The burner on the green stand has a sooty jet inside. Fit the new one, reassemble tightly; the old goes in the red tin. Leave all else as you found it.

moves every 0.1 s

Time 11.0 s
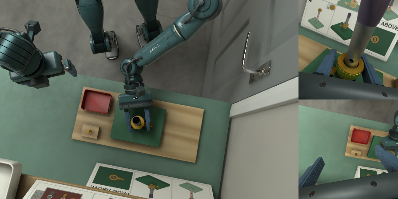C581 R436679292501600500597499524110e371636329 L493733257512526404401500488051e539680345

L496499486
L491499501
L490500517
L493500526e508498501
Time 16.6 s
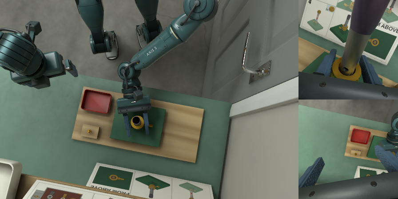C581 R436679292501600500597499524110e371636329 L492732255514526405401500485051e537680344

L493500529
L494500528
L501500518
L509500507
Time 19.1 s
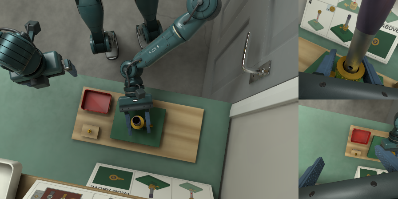C581 R436679292501600500597499524110e371636329 L493732254513526404401500487051e539679344

L493500493
L490500509
L493499521e504497500
L493499527e508496501
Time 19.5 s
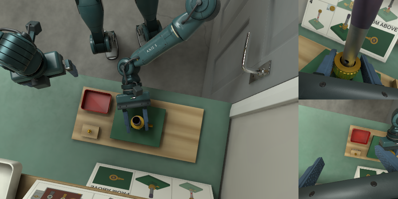C581 R437679292501600500597499524110e371636329 L492732259514526404401500486051e538679344

L494500526e507498501
L502500517
L509500507
L511499491
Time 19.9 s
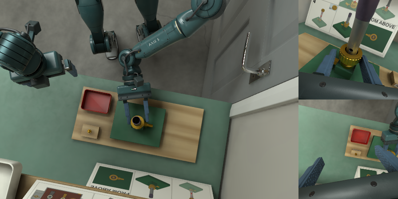C581 R436679292501600500597499524110e371636329 L492732264513526404401500487051e542678345

L508500479
L509500473
L508500474
L501500482
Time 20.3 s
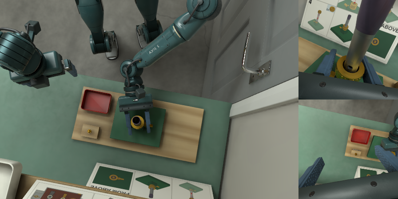C581 R436679292501600500597499524110e371636329 L493732255512526404401500487051e539678344

L493500492
L490500508
L493499521
L493499527e508496501
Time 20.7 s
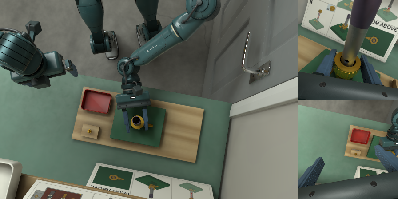C581 R437679292501600500597499524110e371636329 L491732259514526405401500486051e538679344

L494499525500500500503e507495501
L498497514
L503494503
L505488496
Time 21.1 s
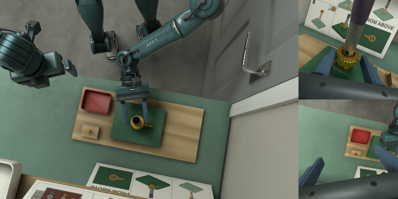C581 R436679292501600500597499524110e371636329 L491730264514526404401500486054e541677345

L504482493
L503480492
L501482493
L500488495
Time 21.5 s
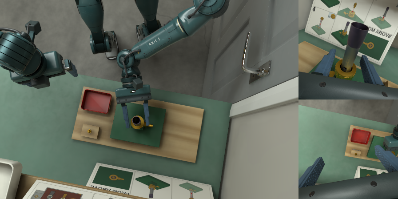C581 R436679292501600500597499524110e371636329 L492722261514526405401500486054e543673344

L500492497
L501496499
hold
L500500500
hold
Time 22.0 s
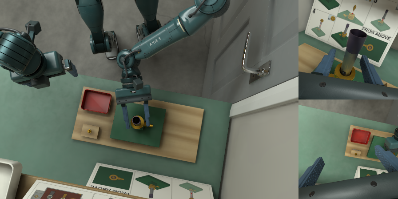C581 R436679292501600500597499524110e371636329 L492721260514526405401500486054e543671344

L500500500500500500460
L500500500500500500460
L500500500500500500460
hold
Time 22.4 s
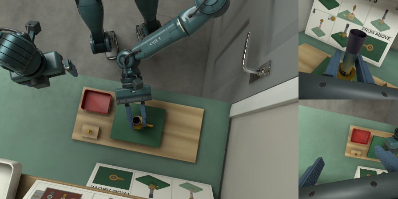C581 R436679292501600500597499524110e371636329 L492721260514526405401500486032e543671344

hold
hold
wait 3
L500498500
L500496500
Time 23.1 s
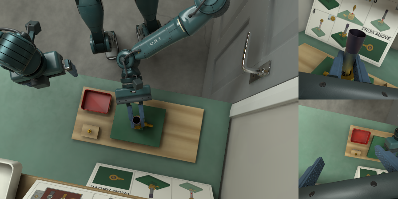C581 R436679292501600500597499524110e371636329 L492721260514526405401500486021e543671344

L500494500
L500494500
L500494500
L501494499
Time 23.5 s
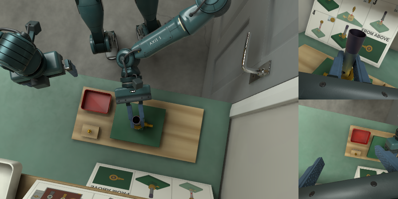C581 R436679292501600500597499524110e371636329 L492719260514527405401500486021e544670344

hold
L500498500
hold
hold
hold
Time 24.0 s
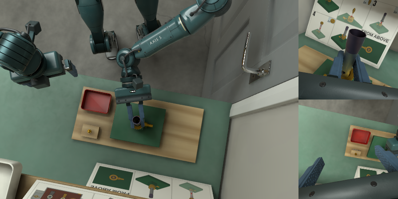C581 R436679292501600500597499524110e371636329 L492718260514526405401500486021e544669344

R504503498499501500500 L500494501
R510508496498503500460 L500489501
R519516491497505500460 L503483500
R527523487496507500460 L506480499
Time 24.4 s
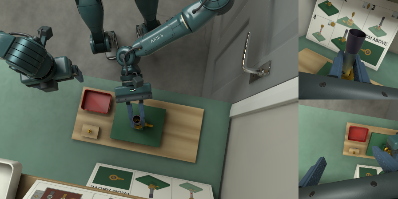C581 R442684289500600497598500518096e374637327 L493712260514526405401500486021e545667344

R534528484494509500460e528502486 L515482498e514485504
R538531482493511500460 L525488498e520487507
R540532481493511500460 L536494497e527490511
R541534480493511500461 L544497495e531493514
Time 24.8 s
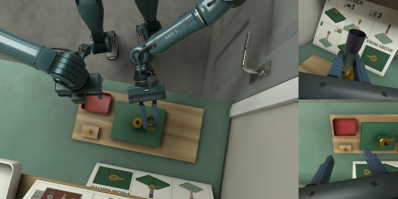C581 R456696282499599489600502505064e389639320 L503708259514526405401500486021e553662347

R540533480493511499500 L549500495e532495516
R540532481493511499500 L549500494e531496517
R540531481493510499500 L543501496e525499515
R539529481494509500500 L536501497e519498513
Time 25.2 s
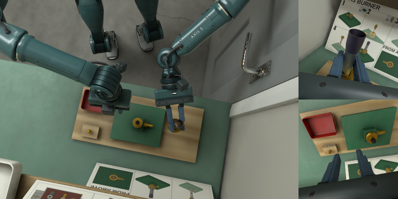C581 R473710274497598480599501488034e407645316 L523709257514526405401500486021e566660354

R537523482496507500500 L525500497
R534519484497504500500 L515499498
R527517488
R520515491 L502499500
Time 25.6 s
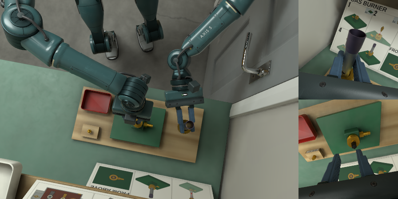C581 R489720266495597476598501481034e426652316 L531709256514527405401500486021e569660357

R511512494
R505508497
R501504499
R501501500
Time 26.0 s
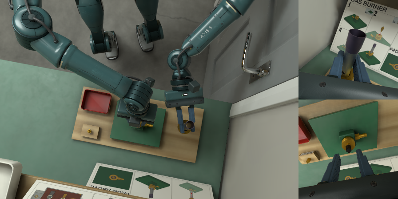C581 R491723265495597476598500481034e430656317 L531709256514526405401500486021e570660357

hold
hold
R500503500500500500492
R500506500
R501511500
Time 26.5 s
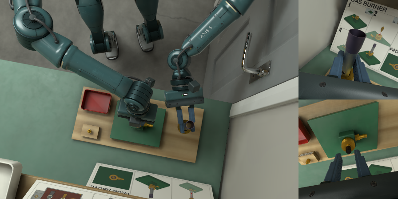C581 R491724265495597476598500481026e431657317 L531709256514526405401500486021e570660357

R501514499
R501512499
R500507500499501499500
hold
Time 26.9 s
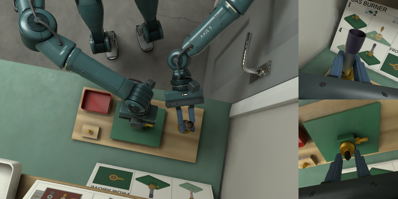C581 R492729265495597476598500481026e432659317 L531709256514526405401500486021e570660357

R499501500500500500500
hold
R500500500500500500474
R500500500
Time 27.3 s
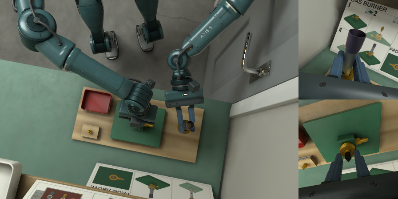C581 R492729265496597475598500481021e431659317 L531709256514526405401500486021e570660357

R500500500
hold
hold
hold
R500499500
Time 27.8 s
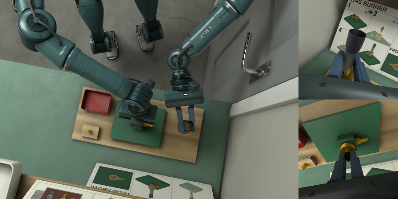C581 R492729265496597475598500481011e431659317 L531709256514526405401500486021e570660357

R500496500
R500492500
R499488501
R493487504
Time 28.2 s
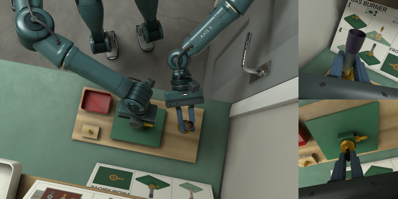C581 R491726265496597475598500481011e431658317 L531709256514526405401500486021e570660357

R484489508
R473495514
R463500519
R457503522
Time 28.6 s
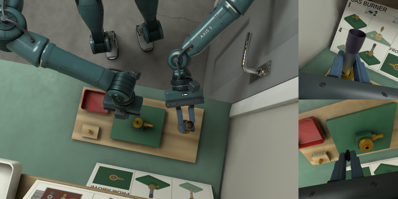C581 R478724272496597475598499481011e416652315 L531709256514526405401500486021e570660357

R457504523
R460508522
R463512520
R468515517
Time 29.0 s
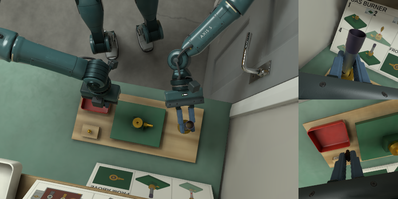C581 R462728281496597475598500481011e398650316 L531709256514526405401500486021e570660357

R476516512
R484514508
R490510505
R495506503
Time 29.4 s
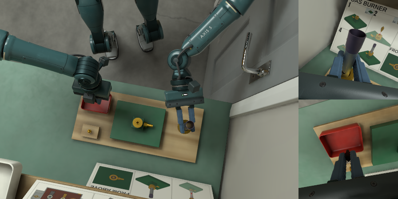C581 R455733284495597476598500481011e391652317 L531709256514526405401500486021e570660357

hold
hold
hold
R500503500
R500507500
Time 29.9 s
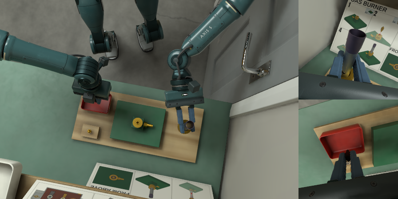C581 R455735284495597476598500481011e390653317 L531709256514526405401500486021e570660357

R500513500e503503499
R500518500
R500519500
R500517501
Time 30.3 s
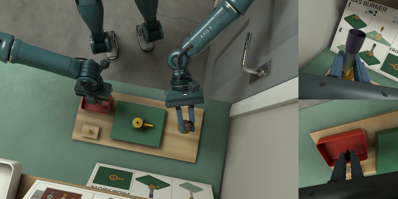C581 R455742284495597476598500481011e392656316 L531709256514526405401500486021e570660357

R500512500
R500508500500500500515
R500503500
hold
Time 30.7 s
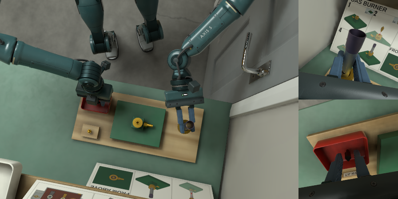C581 R455745284495597476598500481025e393658316 L531709256514526405401500486021e570660357

hold
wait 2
R500496500
R500490500
R499482498
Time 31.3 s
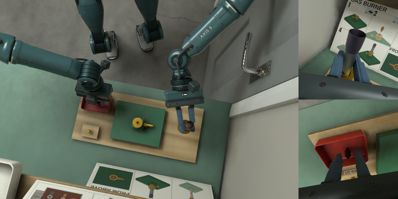C581 R455743284495597476598500481026e392657316 L531709256514526405401500486021e570660357

R498477493500500500508
R496478484
R493483474
R490491464
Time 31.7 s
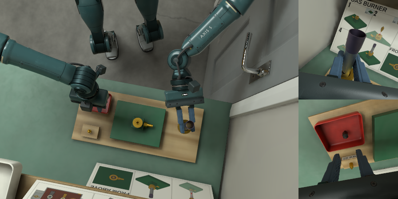C581 R453734275495597476598500481034e391653317 L531709256514526405401500486021e570660357

R488496457
R489502460
R491505468
R495507480
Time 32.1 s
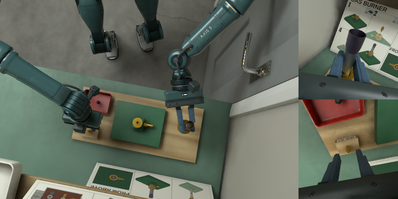C581 R449734261496597476598500481034e394656316 L531709256514527405401500486021e570660357

R497507489
R499504495
hold
hold
hold
